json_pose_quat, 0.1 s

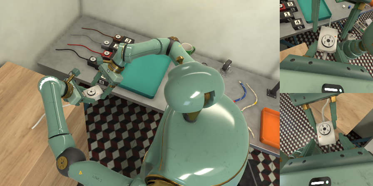R 447 -161 257, 35 50 -79, 82 -57 0, 78. L 476 -121 242, -42 -57 -71, -81 58 0, 54. Camera 136 429 1092, 13 -61 -78, -93 -35 12
{"right": {"position": [0.447, -0.161, 0.257], "rotation": [0.150, -0.839, -0.437, -0.288], "gripper": 0.078}, "left": {"position": [0.476, -0.121, 0.242], "rotation": [0.342, 0.421, -0.822, 0.174], "gripper": 0.054}}

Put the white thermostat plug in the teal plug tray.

{"right": {"position": [0.449, -0.157, 0.245], "rotation": [0.149, -0.839, -0.436, -0.289]}, "left": {"gripper": 0.044}}
